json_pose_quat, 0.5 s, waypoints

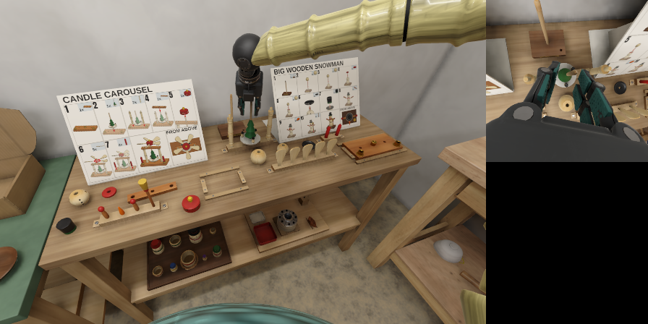R 831 12 1012, 43 -1 -90, -3 -100 0, 36. Base. Head 3 43. Camera 133 3 1391, 73 3 -68, 5 -100 0
{"arm": {"position": [0.831, 0.012, 1.012], "rotation": [0.003, 0.975, -0.014, 0.221], "gripper": 0.036}, "base": [0.000, 0.000, 0.000], "head": [0.045, 0.747]}

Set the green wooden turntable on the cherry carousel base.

{"arm": {"position": [0.836, 0.011, 0.996], "rotation": [0.002, 0.975, -0.009, 0.223]}}
